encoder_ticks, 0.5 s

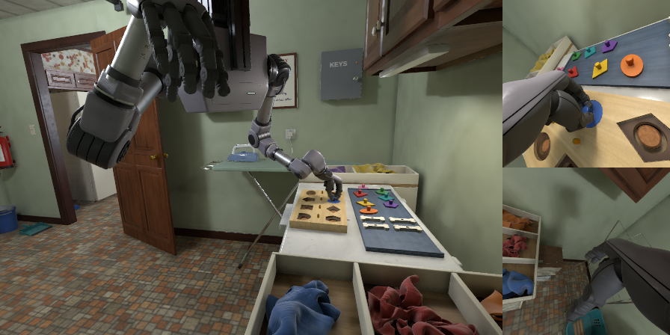R joints 36 42 127 48 -115 26, 486 -386 488, 0 0 -100, 100 0 0, 96, tips 15 -12 123, 26 105 124, 5 106 125, -16 106 122, -40 102 103. L joints -39 12 112 -32 -73 97, 188 428 49, 1 4 -100, -18 -98 -4, 7, tips 15 -37 123, 21 -58 124, 5 -59 125, -12 -43 56, -28 -40 51. Torso joints 792. Base. Camera 797 -548 460, -75 62 -22, 64 76 -5
2455,2525,3491,2590,736,2347,96,15,-12,123,26,105,124,5,106,125,-16,106,122,-40,102,103,1606,2179,3318,1688,1220,3149,7,15,-37,123,21,-58,124,5,-59,125,-12,-43,56,-28,-40,51,792,0,0,2048

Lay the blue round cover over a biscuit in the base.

2455,2525,3491,2590,736,2347,96,15,-12,123,26,105,124,5,106,125,-16,106,122,-40,102,103,1605,2181,3322,1689,1217,3148,17,14,-30,123,22,-65,125,5,-65,125,-12,-42,56,-27,-40,51,792,0,0,2048
